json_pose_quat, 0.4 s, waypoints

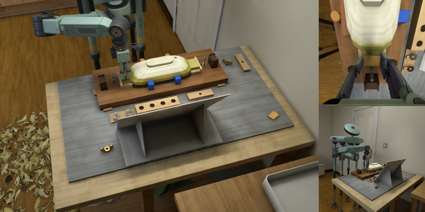R 522 -35 121, 0 0 -100, 100 0 0, 43. Base. Camera 1543 -171 1120, -60 18 -78, 28 96 1
{"arm": {"position": [0.522, -0.035, 0.121], "rotation": [0.003, -0.707, -0.707, 0.000], "gripper": 0.043}, "base": [0.000, 0.000, 0.000]}

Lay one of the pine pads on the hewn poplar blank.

{"arm": {"position": [0.522, -0.035, 0.117], "rotation": [0.002, -0.706, -0.708, -0.001], "gripper": 0.038}}
